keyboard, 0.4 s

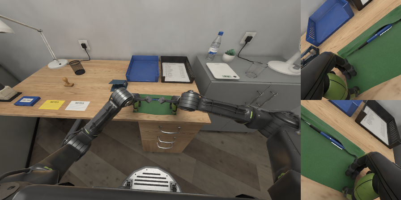R 133 485 359, -4 100 0, 8 1 100, 23, tips 15 28 124, 24 66 125, 6 66 125, -10 40 66, -21 39 60. L -79 485 378, 4 100 -1, -9 0 -100, 22, tips 15 -28 124, 24 -65 126, 6 -65 125, -10 -40 66, -22 -39 60. Base. Camera 1230, 0 74 67, 100 0 0

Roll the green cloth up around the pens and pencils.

R> f5 s1 x4 thumb 1 5 -1 index -1 -1 0 middle 0 -2 0 ring 0 0 -1 little 0 0 -1 L> f3 index 0 0 -1
